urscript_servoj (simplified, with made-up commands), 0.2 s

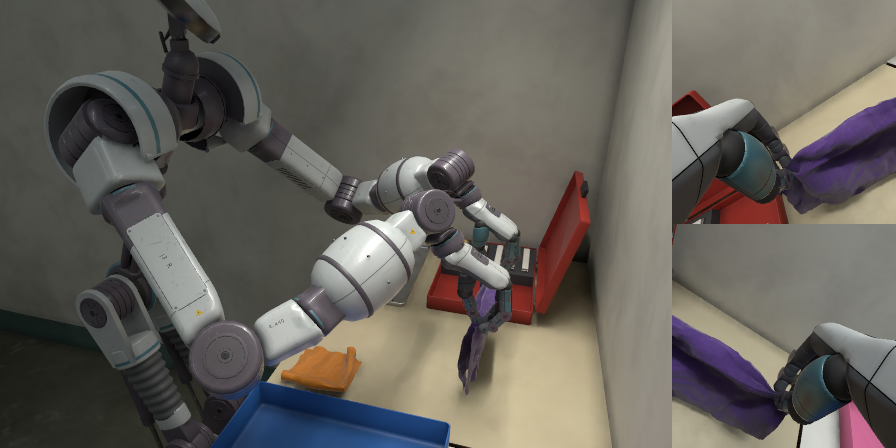R joints 63 23 -46 105 22 -93 47, 748 -39 190, 0 0 -100, 100 0 0, 0, tips 22 54 151, 31 70 154, 6 67 153. L joints 54 32 -30 107 27 -89 35, 750 195 190, 0 0 -100, -100 0 0, 0, tips 22 -51 151, 29 -69 153, 6 -69 152. Torso joints 512. Base. Camera 805 -1062 802, -31 87 -38, 94 33 0
right: servoj([1.0960, 0.4081, -0.7982, 1.8266, 0.3774, -1.6150, 0.8248])
right: rq_move(255)
right: set_thumb([0.022, 0.054, 0.151])
right: set_index([0.031, 0.070, 0.154])
right: set_middle([0.006, 0.067, 0.153])
left: servoj([0.9419, 0.5658, -0.5283, 1.8752, 0.4689, -1.5452, 0.6047])
left: rq_move(255)
left: set_thumb([0.022, -0.051, 0.151])
left: set_index([0.029, -0.069, 0.153])
left: set_middle([0.006, -0.069, 0.152])
set_torso([0.512])
set_base([0.000, 0.000, 0.0000])

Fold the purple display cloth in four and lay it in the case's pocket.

right: servoj([1.0655, 0.4311, -0.8202, 1.8611, 0.3651, -1.6018, 0.8530])
right: set_thumb([0.023, 0.064, 0.147])
right: set_index([0.030, 0.059, 0.150])
right: set_middle([0.006, 0.066, 0.152])
left: servoj([0.8954, 0.5794, -0.5279, 1.9104, 0.4535, -1.5299, 0.6209])
left: set_thumb([0.023, -0.062, 0.147])
left: set_index([0.029, -0.061, 0.150])
left: set_middle([0.006, -0.068, 0.152])
